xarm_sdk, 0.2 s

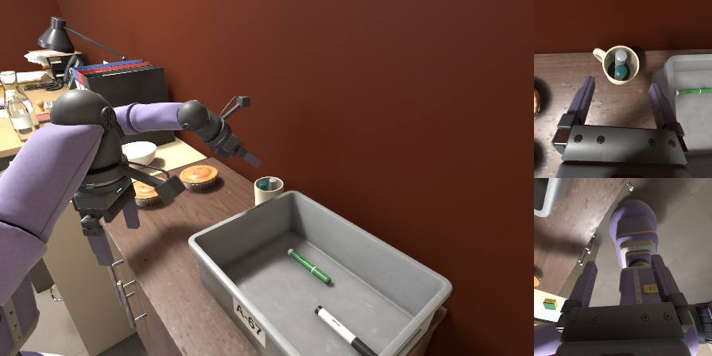R 324 53 243, 0 0 -100, 0 -100 0, 68. L 449 433 195, 57 42 -71, 59 -81 0, 68. Camera 571 -279 542, -9 86 -50, 99 10 -1
right.set_servo_cartesian([323.7, 52.7, 242.9, 179.9, 0.2, 0.0])
right.set_gripper_position(850)
left.set_servo_cartesian([448.8, 432.7, 194.7, 180.0, -44.9, 36.1])
left.set_gripper_position(845)

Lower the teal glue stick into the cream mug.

right.set_servo_cartesian([323.8, 52.5, 243.0, 179.9, 0.2, 0.0])
left.set_servo_cartesian([443.1, 428.1, 202.6, 180.1, -45.0, 36.0])
